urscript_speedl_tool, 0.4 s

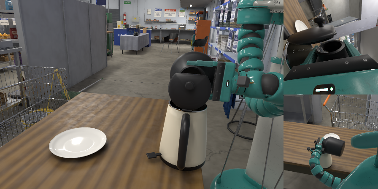R 147 153 594, -97 -1 24, 3 -100 6, 80. Camera 431, 1 33 94, 100 -3 0

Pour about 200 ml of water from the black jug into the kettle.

speedl(in_tool([0.010, -0.012, 0.001, 0.01, 0.00, -0.14]), a=5)
rq_move(93)
